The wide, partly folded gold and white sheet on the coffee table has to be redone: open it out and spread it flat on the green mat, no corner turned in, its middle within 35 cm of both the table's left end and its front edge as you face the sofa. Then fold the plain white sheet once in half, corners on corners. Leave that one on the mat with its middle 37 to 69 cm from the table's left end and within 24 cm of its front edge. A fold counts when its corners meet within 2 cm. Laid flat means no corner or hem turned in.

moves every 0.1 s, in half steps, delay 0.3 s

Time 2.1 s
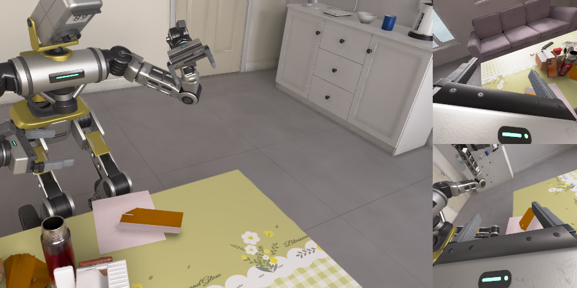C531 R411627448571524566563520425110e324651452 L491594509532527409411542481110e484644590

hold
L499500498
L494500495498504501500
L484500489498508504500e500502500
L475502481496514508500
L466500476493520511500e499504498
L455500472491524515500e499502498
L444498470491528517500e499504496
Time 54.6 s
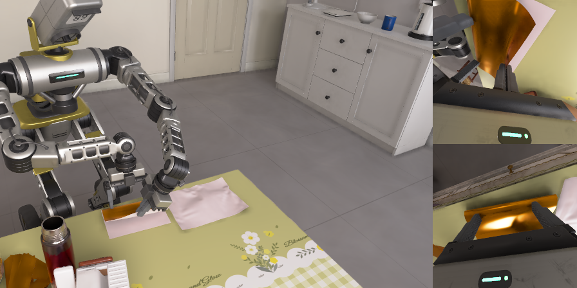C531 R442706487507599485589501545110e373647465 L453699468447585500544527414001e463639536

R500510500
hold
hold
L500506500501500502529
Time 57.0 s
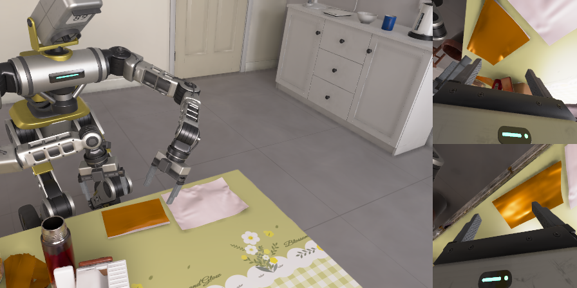C531 R424692480517599499598483512110e349647453 L468684476463587468579511439095e484635566

R466476483512520493500 L529484521491474495500
R480486490508512497500 L517490512495484496500
hold
hold
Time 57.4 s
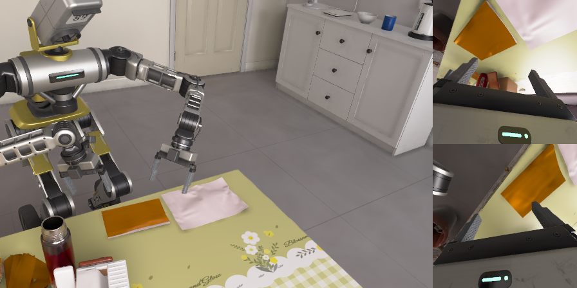C531 R415685475525597506596476489110e334646449 L475680481477586454591502459110e487633579

hold
hold
hold
hold
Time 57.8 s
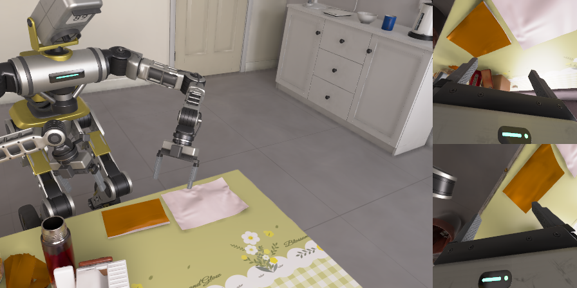C531 R412683474527596508595475483110e330646449 L477678483482585451594500466110e488632582

hold
hold
hold
hold
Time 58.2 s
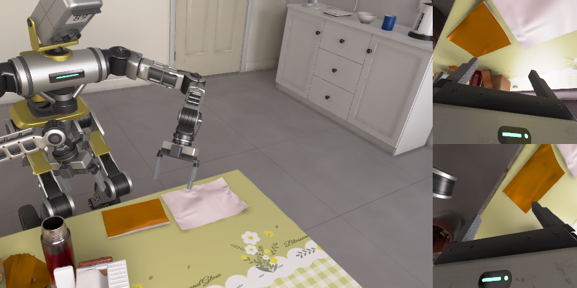C531 R412683474527596508595475483110e330646449 L477678483482585451594500466110e488632582

hold
hold
hold
hold
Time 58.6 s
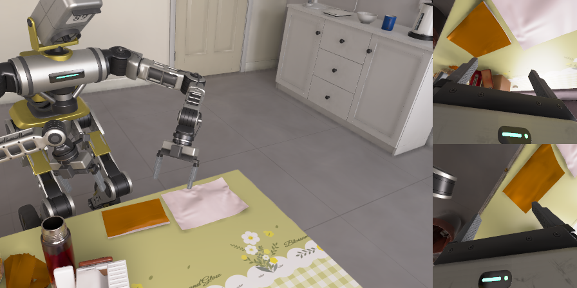C531 R412683474527596508595475483110e330646449 L477678483482585451594500466110e488632582

done
